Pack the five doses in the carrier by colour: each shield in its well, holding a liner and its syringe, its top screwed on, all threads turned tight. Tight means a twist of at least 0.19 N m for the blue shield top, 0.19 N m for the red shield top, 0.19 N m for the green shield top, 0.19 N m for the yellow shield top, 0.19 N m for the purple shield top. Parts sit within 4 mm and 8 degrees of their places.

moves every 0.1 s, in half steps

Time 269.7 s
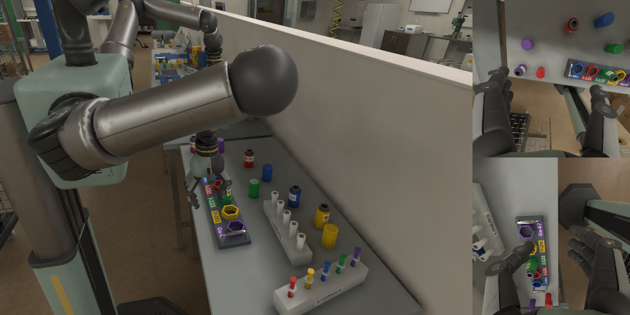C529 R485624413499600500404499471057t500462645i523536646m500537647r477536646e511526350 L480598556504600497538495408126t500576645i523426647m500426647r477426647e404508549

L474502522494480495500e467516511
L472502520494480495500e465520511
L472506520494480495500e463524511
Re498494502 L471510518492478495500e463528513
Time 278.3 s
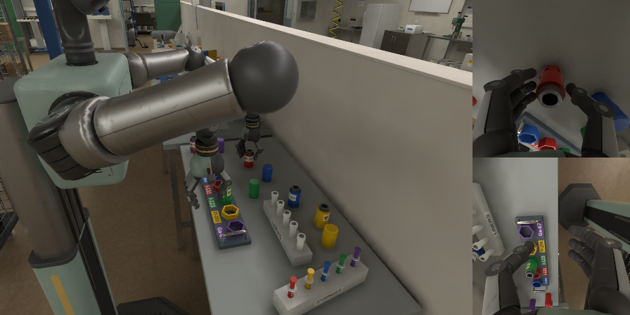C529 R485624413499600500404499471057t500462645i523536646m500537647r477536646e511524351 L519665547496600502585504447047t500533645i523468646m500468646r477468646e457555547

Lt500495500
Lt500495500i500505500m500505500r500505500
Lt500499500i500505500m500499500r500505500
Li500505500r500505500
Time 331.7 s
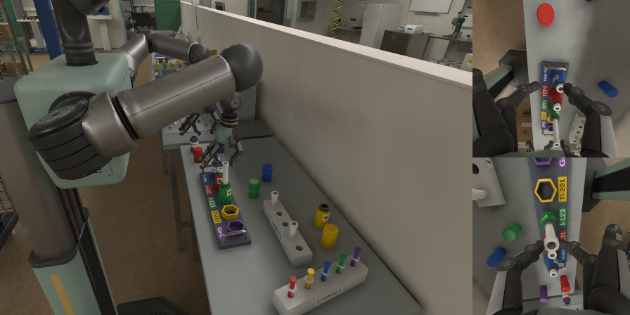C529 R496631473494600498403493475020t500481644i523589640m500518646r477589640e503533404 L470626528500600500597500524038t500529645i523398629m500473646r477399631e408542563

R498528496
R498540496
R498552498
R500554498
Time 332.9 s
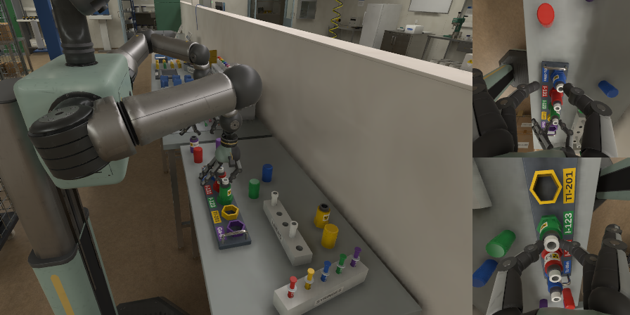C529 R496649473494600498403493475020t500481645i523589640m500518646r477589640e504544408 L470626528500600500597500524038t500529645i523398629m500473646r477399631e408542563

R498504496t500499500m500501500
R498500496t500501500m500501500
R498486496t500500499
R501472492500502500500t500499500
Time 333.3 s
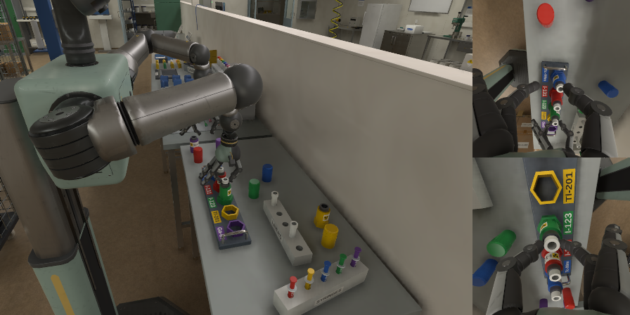C529 R496648473494600498403493475023t500480645i523589640m500520646r477589640e504544407 L471626528500600500597500524038t500529645i523398629m500473646r477399631e408542563

R516458477500508500500t500497500m500502500
R533454461500516500500t500496500m500503500
R551464441500524500500t500497500m500503500
R564480426500530500500t500497500i500506495m500502500r500507495e530488427
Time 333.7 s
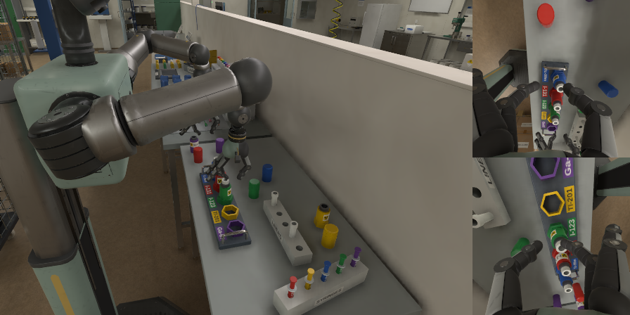C529 R505640464494600499401494489029t500476645i523589640m500523646r477589640e508539398 L470626528500600500597500524038t500529645i523398629m500473646r477399631e408542563

R572490420502534500500i500509493e528490421
R573490418502536500500i500507495r500506495
R572490420500536500500i500507495r500505496
R572490420500536500500i500504497
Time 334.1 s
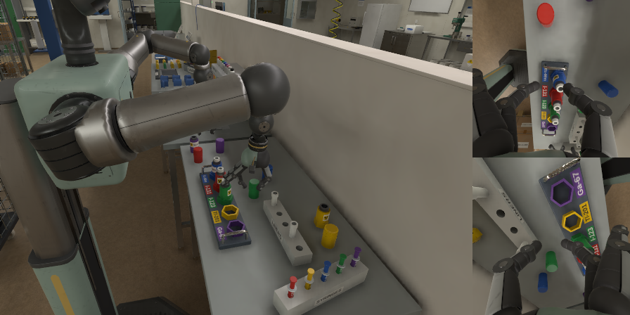C529 R521638446494600502401493515031t500475645i523596635m500524646r477595636e514537379 L471626528500600500597500524038t500529645i523398629m500473646r477399631e408542563

R571490418500534500500i500504497r500505496
R573490418500534500500i500504497r500504497
R575490417500536500500i500504496r500504496
R573492418500536500500i500504496r500504496
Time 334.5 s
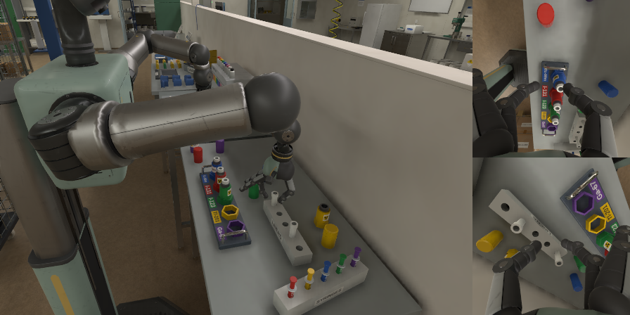C529 R537636429494600504409493541031t500475645i523599632m500524646r477599633e516538363 L470626528500600500597500524038t500529645i523398629m500473646r477399631e408542563

R572490420500534500500e498498450
R572490420500534500500e496496454
R573490418500536500500
R571492418500536502500
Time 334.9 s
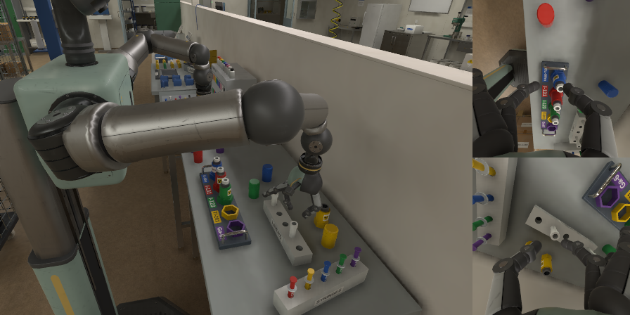C529 R553634411495600506423492563031t500475645i523602629m500524646r477598633e515538352 L470626528500600500597500524038t500529645i523398629m500473646r477399631e408542563

R573492418500534502500
R574492420502534502500
R574490420502536502500
R570492422500534502500
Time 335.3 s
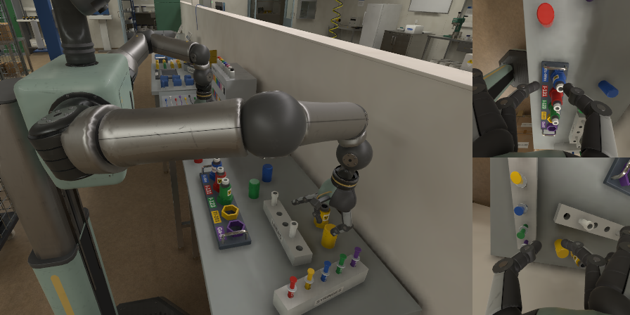C529 R567633396494599509440490579031t500475645i523602629m500524646r477598633e515540346 L471626528500600500597500524038t500529645i523398629m500473646r477399631e408542563

R559506433500528500500
R544524448500522500500
R525538468500514500500
R511542485
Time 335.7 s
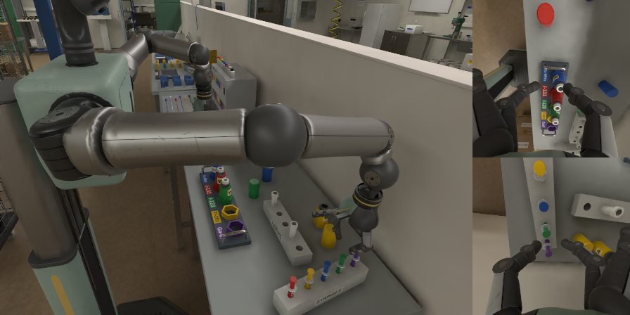C529 R578639385495599510454489588031t500475645i523602629m500524646r477598633e516545347 L471626528500600500597500524038t500529645i523398629m500473646r477399631e408542563

R502530496500502498500
R498514498
R496502498
R496500498500500500500
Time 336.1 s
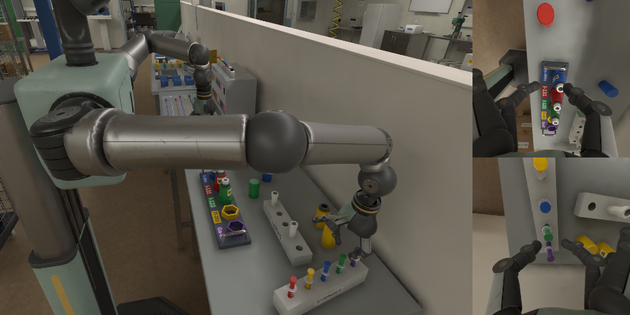C529 R578642384496599510455489589031t500475645i523602629m500524646r477598633e516548347 L470626528500600500597500524038t500529645i523398629m500473646r477399631e408542563

hold
hold
R498512496t500501500m500499500
R498524494t500502500m500497500
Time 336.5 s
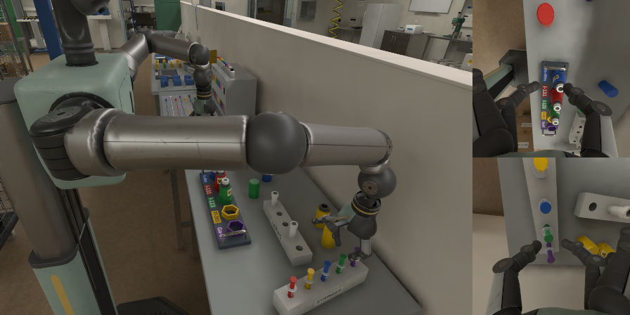C529 R578644384495599510455489589031t500475645i523602629m500523646r477598633e516548347 L470626528500600500597500524038t500529645i523398629m500473646r477399631e408542563

R498534494t500505499i500497503m500492498r500502498e503514512
R498536496t500502500i500501500m500498500r500504496e503518514
R496526498t500504501m500497501
R496514498t500502500i500500499m500498500r500505496
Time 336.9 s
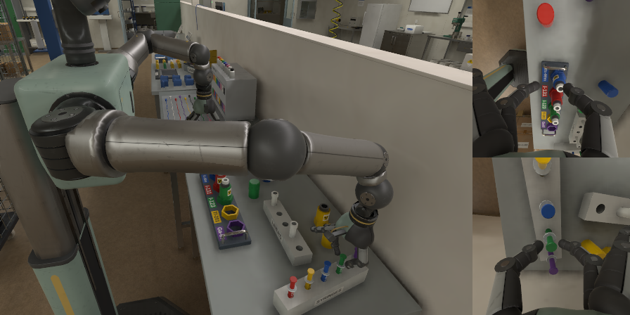C529 R578650384495599510455489589023t500479645i523602630m500519646r477598633e517551348 L471626528500600500597500524038t500529645i523398629m500473646r477399631e408542563

Rt500506498i500497502m500490497r500502498
R498500498t500502500i500501499m500499500r500504496
Rt500503500m500497500r500503497
Rt500499501m500504502r500505496
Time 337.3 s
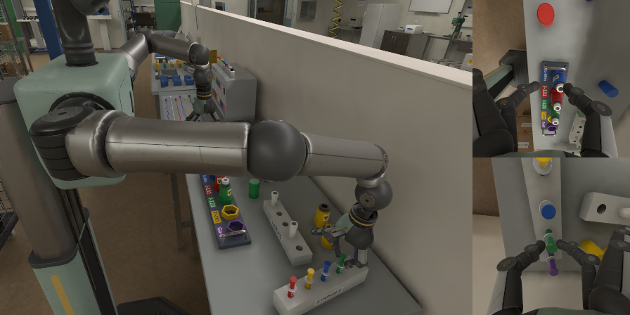C529 R578651384495599510455489589015t500482644i523599632m500515646r477598633e517552348 L470626528500600500597500524038t500529645i523398629m500473646r477399631e408542563

Rr500504496
Rt500500501i500503497m500500501r500504496
Rt500504500m500495500
R496500498t500505500
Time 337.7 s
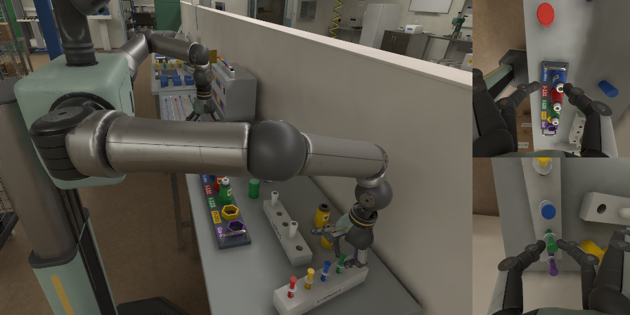C529 R578651384495599510455489589013t500483645i523599632m500514647r477598633e517552348 L470626528500600500597500524038t500529645i523398629m500473646r477399631e408542563

Rt500505500m500495500
R498500498t500505500m500495500
Rt500502499m500496498
Rt500505497i500502499m500490495r500502498
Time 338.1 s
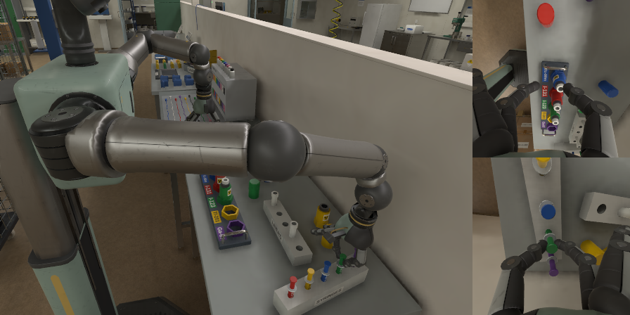C529 R578651384495599510455489589008t500485645i523599632m500512647r477598633e517552348 L470626528500600500597500524038t500529645i523398629m500473646r477399631e408542563

Rt500509496i500498502m500485493r500499501
R498496498t500510496i500495504m500485493r500496503
R498484498i500494505r500495504
R498466498i500494505r500495504
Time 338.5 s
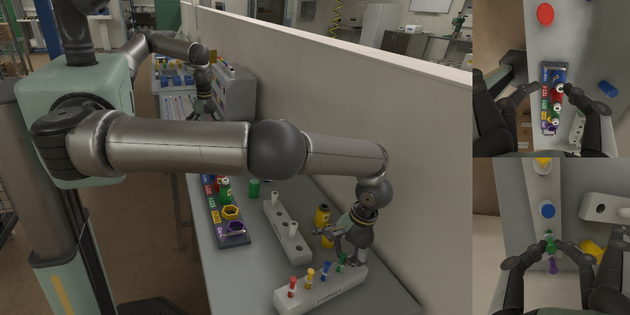C529 R578649384495599510455489589007t500486644i523595636m500511646r477593637e517551348 L471626528500600500597500524038t500529645i523398629m500473646r477399631e408542563

R496448498i500494504r500495503
R496434498
R492430503498498500500i500496502r500497502
R483434513498492500500i500495503r500495503
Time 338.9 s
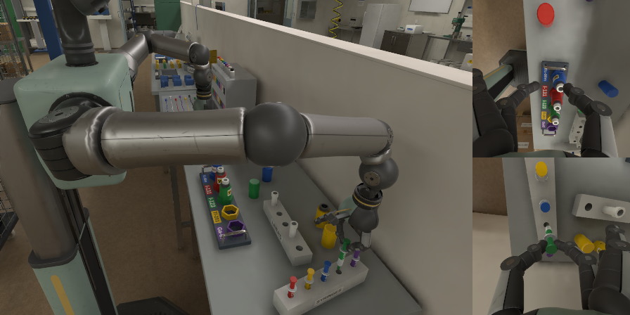C529 R577637384495599509454490588007t500486644i523589640m500511646r477589640e516544347 L470626528500600500597500524038t500529645i523398629m500473646r477399631e408542563

R463444535500484500500i500494503
R444458553500476500500
R433470566498470498500t500510496i500496502r500498501e495470508
R428476574498466498500i500495502r500498501e495472516
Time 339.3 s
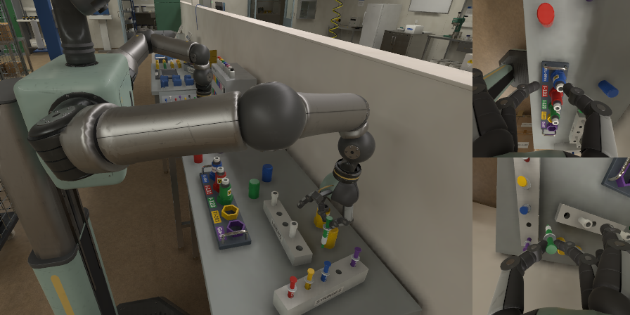C529 R567628395495600508440491580007t500486644i523583643m500511646r477584643e514537346 L470626528500600500597500524038t500529645i523398629m500473646r477399631e408542563

R424476577500466500500e498476524
R424478575500466500500
R424478577500466500500i500498501r500498501
R424478577500464500500
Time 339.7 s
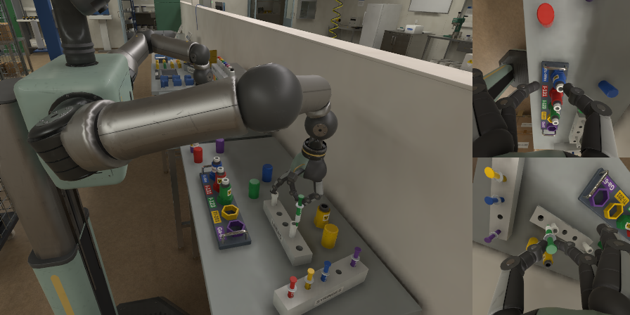C529 R549623414494600505420492559007t500486644i523578645m500511646r477582644e513532351 L470626528500600500597500524038t500529645i523398629m500473646r477399631e408542563

R426476576500466500500e494468553
R424478577500466500500e491460561
R424478575500466502500e491468563
R424478575500464502500e491478563
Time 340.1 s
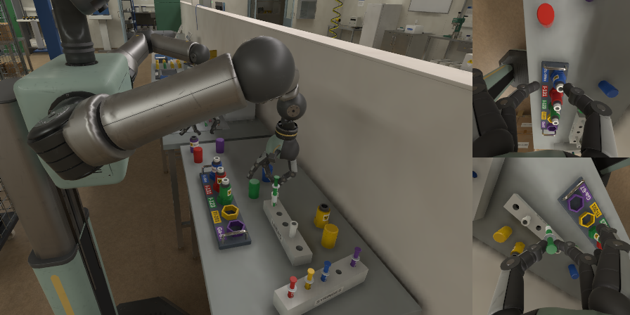C529 R533618432493600503407492536007t500486644i523578645m500511646r477582644e512524362 L470626528500600500597500524038t500529645i523398629m500473646r477399631e408542563

R426478574500464502500
R426478574500466502500
R424478575500466502500
R424478577502466500500
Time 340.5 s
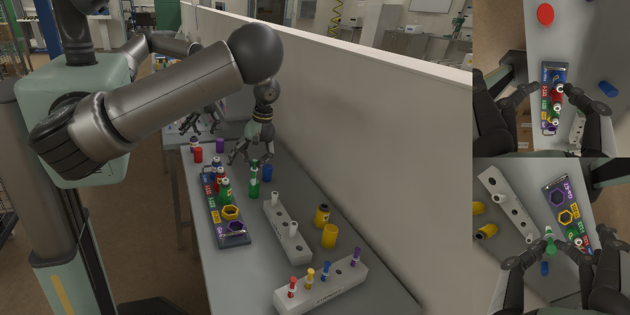C529 R518614449492600500401492511007t500486644i523578645m500511646r477582644e509521376 L471626528500600500597500524038t500529645i523398629m500473646r477399631e408542563

R424478577502466500500
R426478574500466502500e467482579
R428480572500466502500
R433484568500468502500
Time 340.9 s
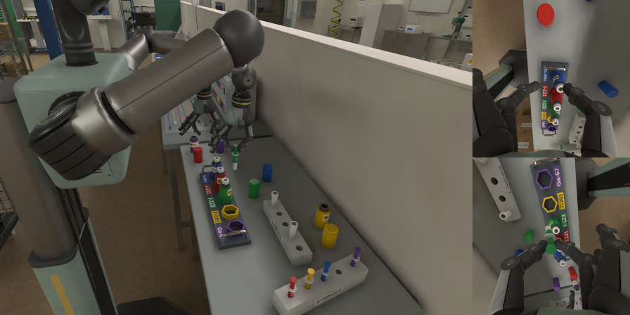C529 R502610465491600498401491485007t500486644i523578645m500511646r477582644e502517393 L470626528500600500597500524038t500529645i523398629m500473646r477399631e408542563

R446504553500476502500
R461526535502484502500
R479540516502490502500
R492544505
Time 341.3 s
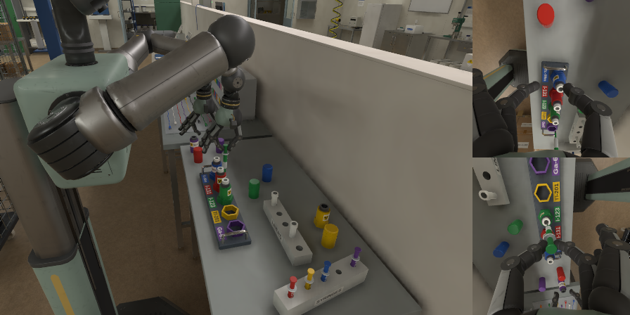C529 R495616473490599497404490474007t500486644i523578645m500511646r477582644e499520402 L470626528500600500597500524038t500529645i523398629m500473646r477399631e408541563

R498530498
R498514498
R498504498
hold
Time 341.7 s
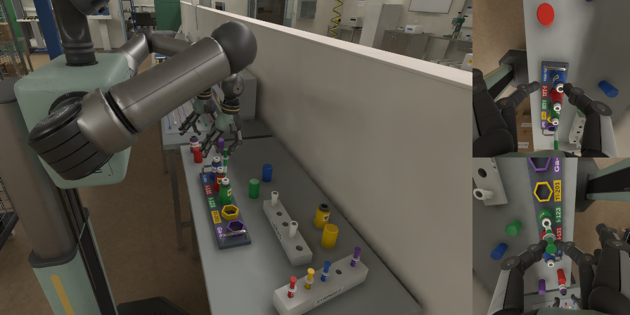C529 R495619473490599497404490474007t500486644i523578645m500511646r477582644e500523404 L470626528500600500597500524038t500529645i523398629m500473646r477399631e408542563

hold
hold
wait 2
R500508496
R502520498
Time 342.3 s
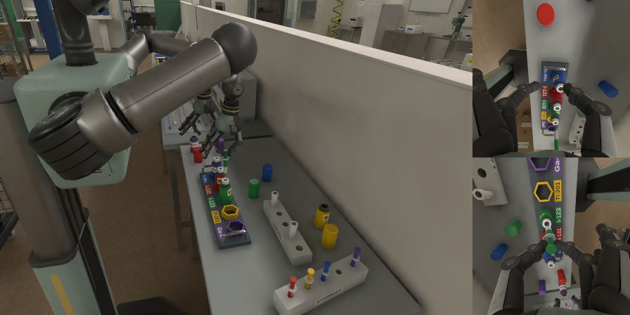C529 R496621473490599497404490475007t500486644i523578645m500511646r477582644e500523403 L470626528500600500597500524038t500529645i523398629m500473646r477399631e408542563

R500526498
R500528498
R500530496
R498532496
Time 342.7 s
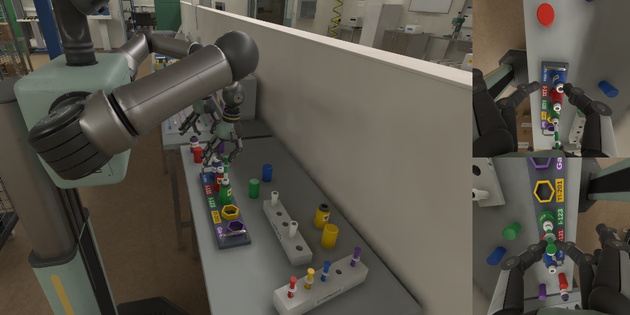C529 R496627473490599497404490475007t500486644i523578645m500511646r477582644e501527405 L470626528500600500597500524038t500529645i523398629m500473646r477399631e408542563

R496540498
R498548498
R498552496
R498550498
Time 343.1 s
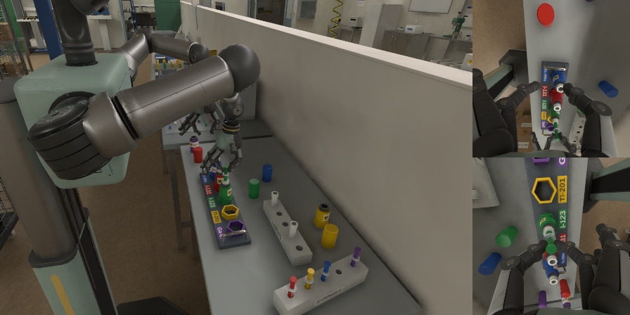C529 R496637473490599497404490475007t500486644i523578645m500511646r477582644e502534407 L470626528500600500597500524038t500529645i523398629m500473646r477399631e408542563

R498540498
R498528496e499514508
R498512496
hold
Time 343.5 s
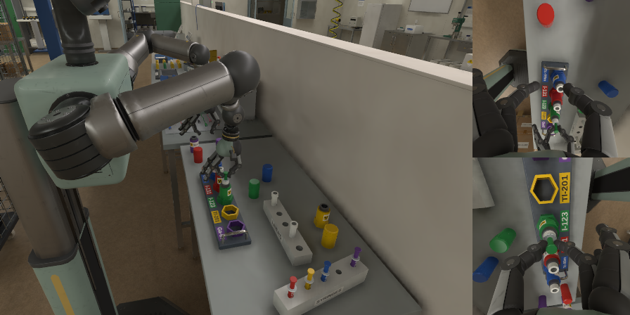C529 R496643473490599497404490475007t500486644i523578645m500511646r477582644e502537408 L470626528500600500597500524038t500529645i523398629m500473646r477399631e408542563

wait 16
Rm500486494r500499500
Rt500502500m500494499r500498501
Rt500482506i500498500m500514504r500497501
Rt500459507i500497501m500545505r500495502
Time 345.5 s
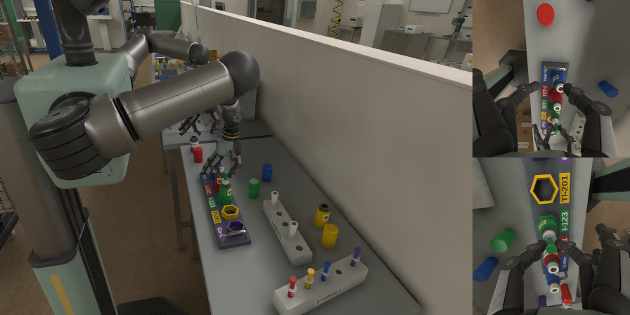C529 R496643473490599497404490475021t500479648i523576645m500518649r477579645e502537408 L470626528500600500597500524038t500529645i523398629m500473646r477399631e408542563

Rt500444500m500555501r500494502
Rm500539498
Rt500471493i500499501m500522495
Rm500514496
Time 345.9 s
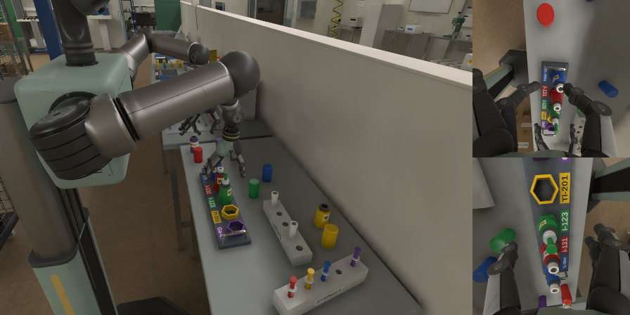C529 R496643473490599497404490475119t500430647i523575646m500567649r477574646e502537408 L470626528500600500597500524038t500529645i523398629m500473646r477399631e408542563

hold
Rt500498498i500498500m500502498r500498500
R500488498502500498500t500503499i500495500m500495499r500495500
R500476498502500496500t500506500i500492500m500491500r500492500
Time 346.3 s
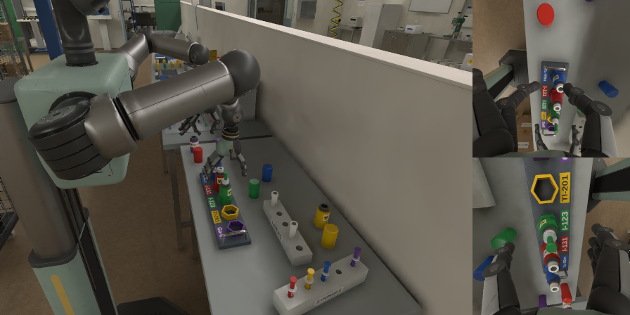C529 R496642473491600498404491474122t500429645i523570647m500568647r477570647e503536408 L470626528500600500597500524038t500529645i523398629m500473646r477399631e408542563

R498460496501500494500t500509500i500490500m500490500r500490500
R496446496501500492500t500510500i500490500m500490500r500490500
R498436496503500492500t500509500i500490500m500490500r500490500
R498438496503500492500t500507500i500490500m500490500r500490500
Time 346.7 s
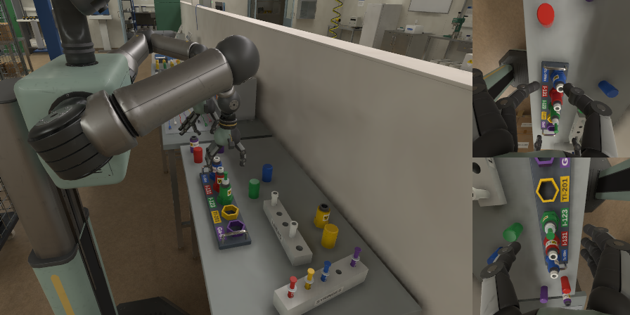C529 R496630473497600499403497474099t500439646i523557647m500556647r477557647e501529405 L470626528500600500597500524038t500529645i523398629m500473646r477399631e408542563

R498452496501500494500t500506500i500489500m500489500r500489500
R498466498502500496500t500506499i500489500m500489500r500489500
R498482498t500507499i500489500m500488500r500489500
Rt500508499i500490500m500495500r500490500
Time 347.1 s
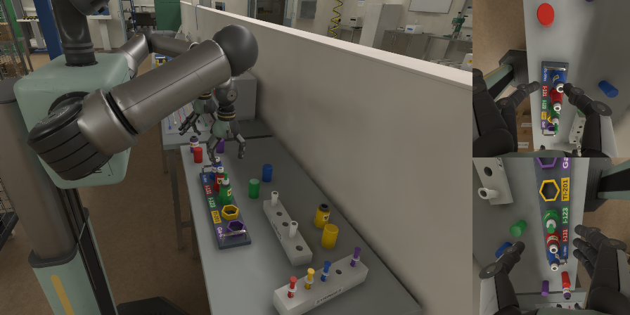C529 R496624473500600500403500474078t500447645i523544647m500542647r477544647e500524403 L470626528500600500597500524038t500529645i523398629m500473646r477399631e408542563

Rt500509500i500496500m500495500r500495500
Rt500510500i500496500r500497500
R498498496t500502500i500499500m500499500r500499500
Rt500501500i500496500m500497500r500496500
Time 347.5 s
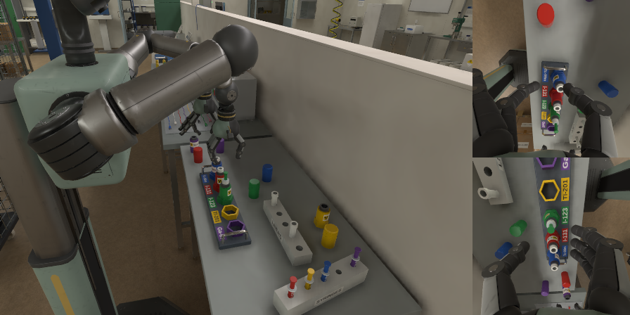C529 R496624473500600500403500474068t500454645i523540647m500540647r477539647e500524403 L470626528500600500597500524038t500529645i523398629m500473646r477399631e408542563

Rt500501500i500499500m500499500r500499500
Rt500504500
Rt500505500 B500500504
Rt500505500 B501500517
Ri500498500m500498500r500498500 B503501535
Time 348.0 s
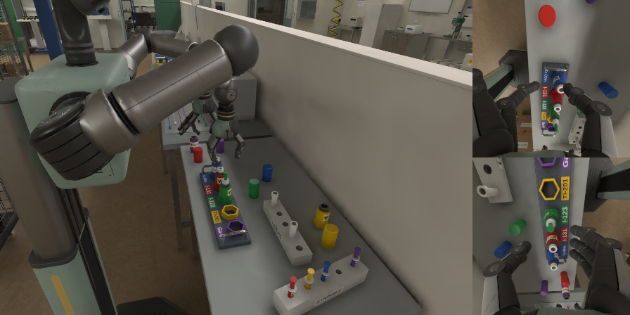C529 R495624475500600500404500472064t500457645i523539647m500539647r477539647e501524405 L468626529500600500596500526037t500529645i523398629m500473646r477399631e405542563

Ri500500499m500501500r500501500 B504501549
Rm500501500 B504501555
Ri500501500m500501500r500501500 B504501551
R499498494500500498500 B503501538
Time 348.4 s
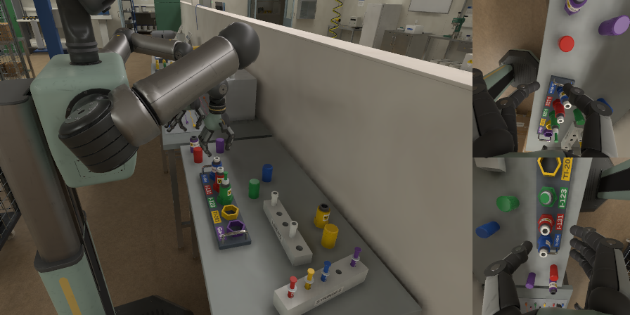C529 R486624490500600500409500458062t500459645i523539646m500539647r477539647e503524422 L452626540500600499591500541038t500529645i523398629m500473646r477399631e384542563

R501498494 B501501518
L501496494502500500500
hold
L500498496
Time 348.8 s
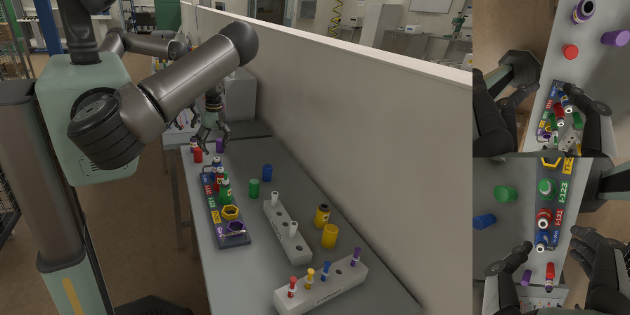C529 R484624492500600500411500455062t500459645i523539647m500539647r477539647e502524425 L448626541500600500590500544038t500529645i523398629m500473646r477399631e380542563

hold
hold
hold
hold
